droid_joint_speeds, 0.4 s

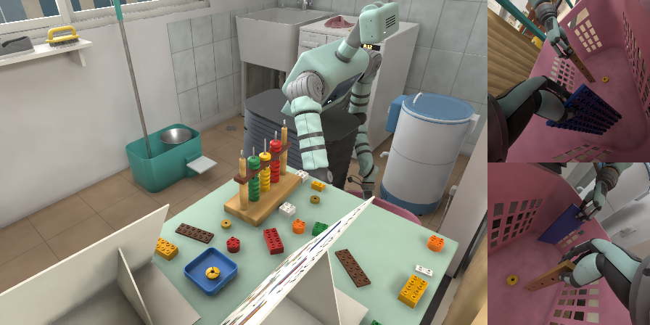R joints 59 36 -92 53 -29 28 41, 428 -145 229, 3 8 -100, -3 100 8, 6, tips 10 28 104, 23 44 104, 2 47 105. L joints 20 15 -38 78 21 -31 -6, 369 45 250, 0 1 -100, -64 77 0, 1, tips 11 -32 104, 20 -45 105, 1 -45 104. Torso joints 19. Base. Camera 803 -1154 1320, -60 58 -55, 71 70 -3

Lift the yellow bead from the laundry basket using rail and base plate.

[0.00, 0.00, 0.00, 0.00, 0.00, 0.00, 0.00, 1.00, 0.002, 0.003, 0.000, 0.000, 0.007, 0.004, 0.000, 0.005, 0.003, 0.00, 0.00, 0.00, 0.00, 0.00, 0.00, 0.00, 1.00, 0.000, 0.000, 0.000, 0.000, 0.000, 0.000, 0.002, -0.004, 0.003, 0.000, 0.000, 0.000, 0.000]
